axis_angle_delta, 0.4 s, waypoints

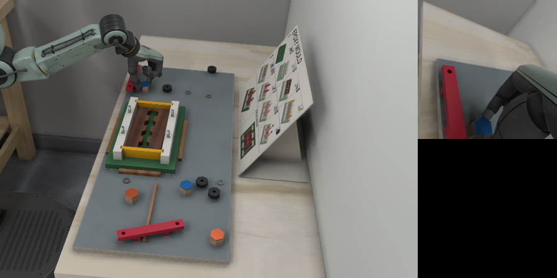R 522 152 50, 0 0 -100, 68 73 0, 14, tips 19 31 148, 21 76 150, 8 52 84, -13 48 75. Base. Camera 681 -1146 892, 4 77 -64, 100 0 7

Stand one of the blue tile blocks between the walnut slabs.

position: 0.0 0.0 2.4; gripper: 0.0; thumb: 0.0 1.0 -0.2; index: 0.1 -0.8 -0.2; middle: 0.0 0.0 -0.5; ring: 0.0 0.1 -0.4
base: 0.0 0.0 0.0
